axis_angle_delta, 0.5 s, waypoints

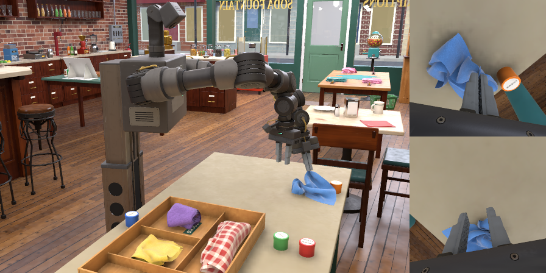R 561 -133 171, 0 -1 -100, -80 61 0, 28. L 673 23 91, 26 -13 -96, 94 25 23, 2. Base. Camera 505 -1599 657, -16 95 -26, 99 16 0

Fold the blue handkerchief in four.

right position: 0.0 0.0 0.0; rotation: -0.03 0.09 1.00 0.3
left position: -3.5 2.1 7.9; rotation: 0.51 0.67 -0.54 6.3; gripper: 0.0
base: 0.0 0.0 0.0
